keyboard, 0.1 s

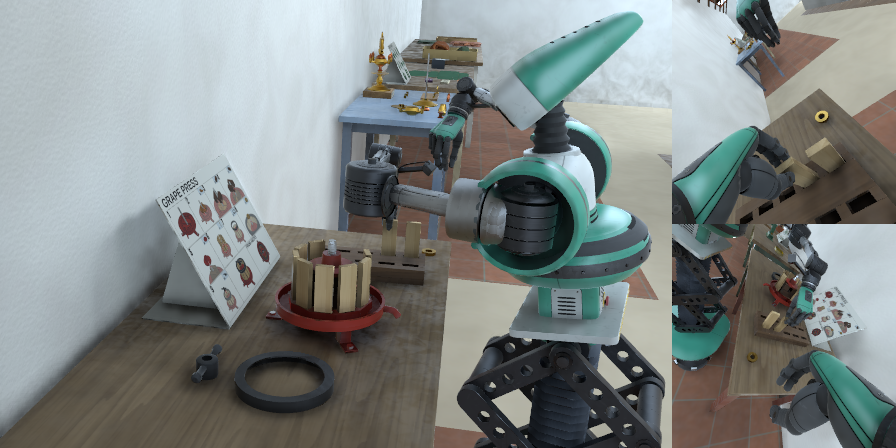R 332 487 2016, 0 100 1, -63 1 -77, 28, tips 15 26 125, 23 69 125, 6 68 125, -10 40 66, -21 39 60. L 156 576 1742, 0 100 0, -12 0 -99, 8, tips 16 -39 124, 22 -62 126, 3 -62 126, -10 -40 67, -22 -39 60. Base. Camera 697, 1 32 95, 100 -4 0

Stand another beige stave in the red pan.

L> r2 x8 thumb -1 -1 0
